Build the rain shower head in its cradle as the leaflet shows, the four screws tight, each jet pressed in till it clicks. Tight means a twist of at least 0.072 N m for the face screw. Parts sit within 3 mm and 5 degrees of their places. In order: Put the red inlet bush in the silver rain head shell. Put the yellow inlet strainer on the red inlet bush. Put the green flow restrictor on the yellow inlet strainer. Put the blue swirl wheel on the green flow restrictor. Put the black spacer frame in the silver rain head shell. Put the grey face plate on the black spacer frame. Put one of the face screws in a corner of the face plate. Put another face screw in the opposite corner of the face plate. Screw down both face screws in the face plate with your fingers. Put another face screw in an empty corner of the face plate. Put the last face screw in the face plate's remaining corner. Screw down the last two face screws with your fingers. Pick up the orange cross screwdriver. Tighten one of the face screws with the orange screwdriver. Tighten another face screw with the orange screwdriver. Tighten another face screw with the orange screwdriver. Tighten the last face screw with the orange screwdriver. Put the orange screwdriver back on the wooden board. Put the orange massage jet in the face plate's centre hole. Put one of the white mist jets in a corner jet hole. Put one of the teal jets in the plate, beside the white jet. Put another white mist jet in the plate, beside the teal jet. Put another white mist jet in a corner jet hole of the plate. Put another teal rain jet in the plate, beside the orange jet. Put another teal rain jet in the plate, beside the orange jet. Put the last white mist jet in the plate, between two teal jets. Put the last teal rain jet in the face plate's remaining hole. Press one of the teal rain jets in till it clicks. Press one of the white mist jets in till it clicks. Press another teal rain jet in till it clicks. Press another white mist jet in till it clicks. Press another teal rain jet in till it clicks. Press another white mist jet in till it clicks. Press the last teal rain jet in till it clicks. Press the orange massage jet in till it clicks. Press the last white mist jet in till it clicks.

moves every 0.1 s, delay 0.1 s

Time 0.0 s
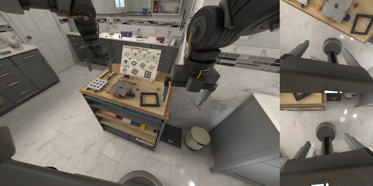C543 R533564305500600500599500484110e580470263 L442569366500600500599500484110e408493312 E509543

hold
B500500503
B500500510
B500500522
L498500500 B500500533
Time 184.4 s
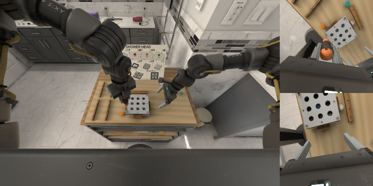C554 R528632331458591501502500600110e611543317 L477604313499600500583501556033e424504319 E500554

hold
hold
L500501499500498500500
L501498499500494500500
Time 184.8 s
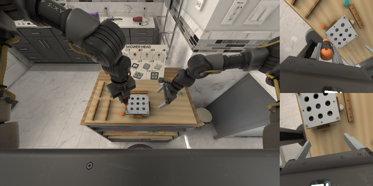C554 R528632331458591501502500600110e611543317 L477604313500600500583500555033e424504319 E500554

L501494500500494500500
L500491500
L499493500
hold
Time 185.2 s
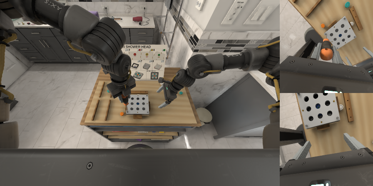C554 R527632331458591501502500600110e611543316 L477603313500600500580500560033e423503318 E500554

hold
hold
L500499503500494500500
L500498506500487500500
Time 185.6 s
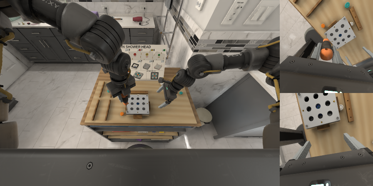C554 R528632331458591501502500600110e611543317 L477602313500600500580500560033e423502318 E500554

L500497511500477500500e497499499
L500496516500468500500e497499499
L499496521500458500500e496501500
L499496525501452500500e496504502
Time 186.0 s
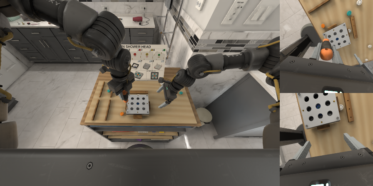C554 R528632331458591501502500600110e611543317 L477601318500600500558501581033e422502318 E500554

L499498527501447500500e497507504
L500499528500446500500e498508504
L500500528500445500500
L499500527501445500500
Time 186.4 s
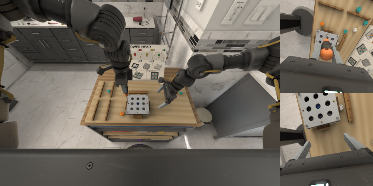C554 R528632331458591501502500600110e611543317 L477600329500600499489501599033e421505319 E500554

L499501526501447500500
L499503525501449500500
L500504522500456500500
L500504518500464500500
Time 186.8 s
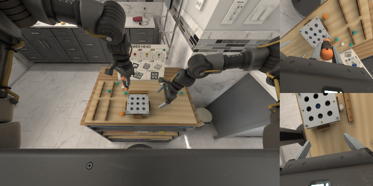C554 R528632331458591501502500600110e611543317 L476600340500600500423500564033e421510322 E500554

L500503513500474500500
L500502508501483501500e504501501
hold
L500499501500497500500
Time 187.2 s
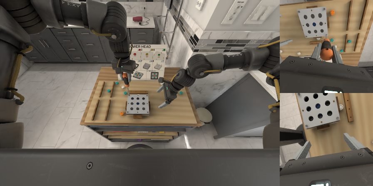C554 R528632331458591501502500600110e611543316 L476602345500600500404500529033e422513323 E500554

hold
hold
hold
L499502500
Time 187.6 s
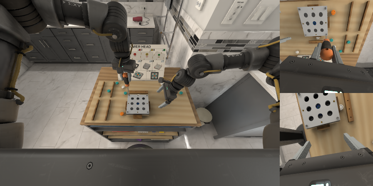C554 R528632331458591501502500600110e611543317 L476602346500600500404500527033e423513323 E500554

L499503499
L500504499
L500504500
L500506500
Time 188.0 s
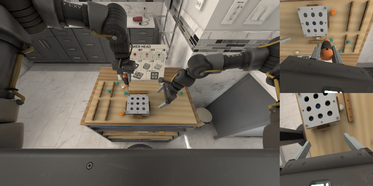C554 R528632331458591501502500600110e611543317 L476603346500600500404500527033e422514323 E500554

L500506500500502500500
L500504499500509500500
L500504499500519500500
L500505500499531500500
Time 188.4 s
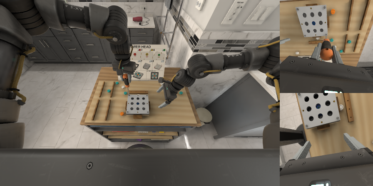C554 R528632331458591501502500600110e611543317 L476604346500600501405500531033e423514324 E500554

L500504501499540500500
L500504501499544500500
L500504500499543500500e504492497
L500504500499528500500
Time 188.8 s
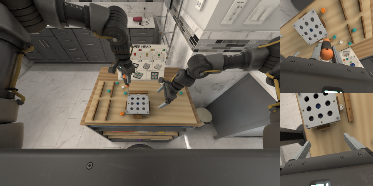C554 R528632331458591501502500600110e611543317 L476604346500600500432500574033e424512323 E500554

hold
hold
hold
L500504500499514500500
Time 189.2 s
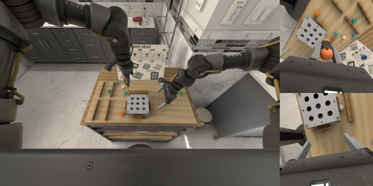C554 R527632331458591501502500600110e611543317 L477604346500600500452499588033e425510322 E500554

L500504500500528500500
L500504500500535500500
L500504500500536500500
L500505500499536500500
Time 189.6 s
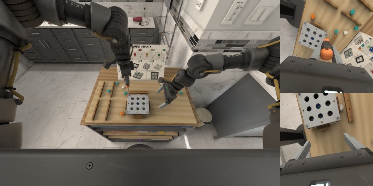C554 R527632331458591501502500600110e611543317 L477604346500600501481499598033e425509322 E500554

L500505500499533500500
L500503500499522500500
hold
hold
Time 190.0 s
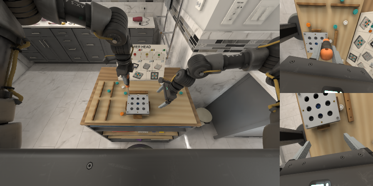C554 R528632331458591501502500600110e611543317 L477604346500600500523500597033e427507321 E500554

hold
L500503500500514500500
L500503500500528500500
L500503500500535500500
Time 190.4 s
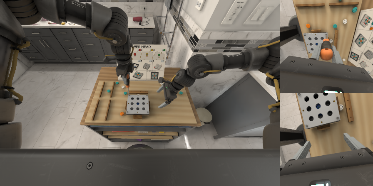C554 R528632331458591501502500600110e611543317 L477604346500600500531500595033e427507321 E500554

L500503500499536500500e505494497
L500503500499536500500
L500503499500533500500
L500503499500522500500
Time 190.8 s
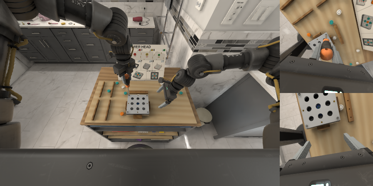C554 R528632331458591501502500600110e611543317 L477604346500600500572500569033e429504319 E500554

hold
hold
L500503500499502500500
hold
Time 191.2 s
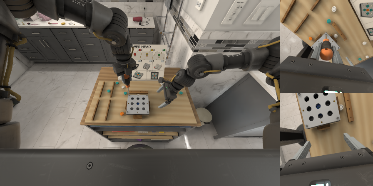C554 R528632331458591501502500600110e611543317 L477604346500600500583500555033e429503319 E500554

hold
L500503499500510500500
L500503499500519500500
L500503500500523500500
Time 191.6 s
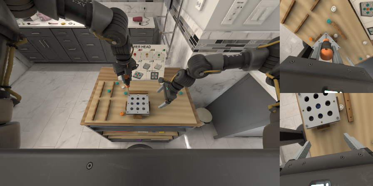C554 R528632331458591501502500600110e611543317 L477604346500600500586500551033e429503319 E500554

L500503500499522500500
L500503500499515500500
L500503500500508500500
hold
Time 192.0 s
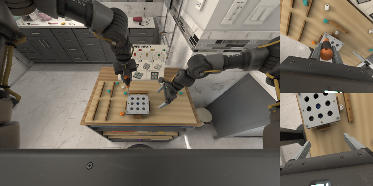C554 R528632331458591501502500600110e611543317 L477604346500600500596500527033e430502318 E500554

hold
hold
L500502500500495500500
L500499500500489500500
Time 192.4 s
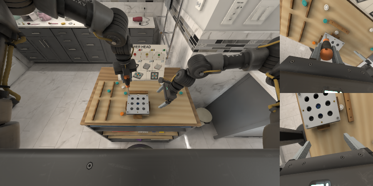C554 R528632331458591501502500600110e611543317 L477604346500600500597500526033e431502318 E500554

L500495500500491499500
L500491500
L500492500500499500500
hold
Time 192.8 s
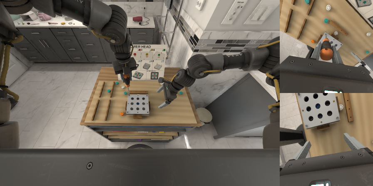C554 R528632331458591501502500600110e611543316 L477602346500600500594500535033e429501317 E500554

hold
hold
hold
R504490500500500503460 L499490499500497500500
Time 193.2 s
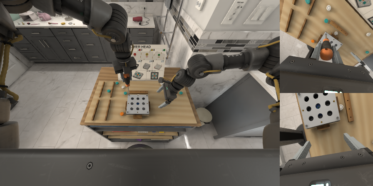C554 R527632331458591501502500600110e611543317 L477602346500600500593500536033e430501317 E500554

R509479501500500507460 L500481498500492500500
R514467502500500511460 L501483498500485500500e498491494
R518461502500500513460 L502493497500478500500e499497498
R519459502500500513466 L501500497500470500500
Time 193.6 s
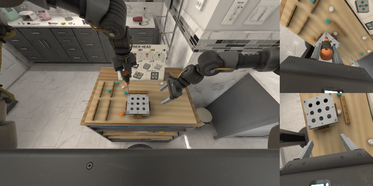C554 R532623332448585501502500600083e620541311 L477597346500600500587500550033e429498316 E500554

R517461503500500513500 L500501497500465500500
R513468503500499511500 L500501498500462500500
R509477502500499508500 L500501497500461500500
R504488501 L500501497500460500500
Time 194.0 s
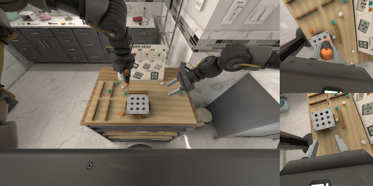C554 R538608333435576501501500600056e633539298 L478597344500600500552500585033e427500317 E500554

L500501497500460500500
R500500500 L501501497500460500500
R500500500 L501502497500460500500
L501501497500460500500e498505503
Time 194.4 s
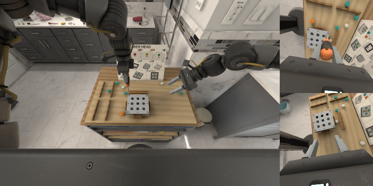C554 R539606333433574500501500600056e635539295 L478598343500600500498500600033e426503319 E500554

L500501496500460500500
L501501496500460500500
L500501496500460500500
L501500497500460500500
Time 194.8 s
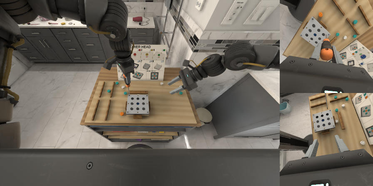C554 R539606333433574501501500600056e635539296 L478598342500600500444500583033e424506320 E500554

L500501497500461500500
L501501497500460500500
L501501496500460500500e499505502
L501501496500460501500e500505502
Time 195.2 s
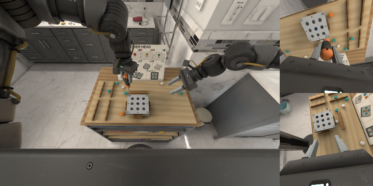C554 R539606333433574500501500600056e635539295 L479599341500600500408500540033e423509322 E500554

L501501497500460500500e501499499
L501501497500460500500e502495498
L500500496499461500500
L501501495496462499500
